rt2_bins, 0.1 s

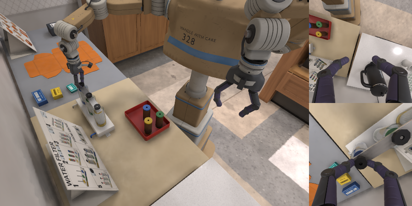R 414 -517 177, 0 0 -100, 83 56 0, 24, tips 0 -20 145, 0 21 146. L 405 237 462, 0 0 -100, -1 100 0, 54, tips 0 35 146, 0 -35 147. Base. Camera 871 255 888, -58 -37 -72, -56 82 4

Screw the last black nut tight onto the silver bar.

0 128 128 128 128 128 86 237 128 128 128 128 128 128 128 128 128 128 128 128 146 128 128 128 128 128 128 128 128 128
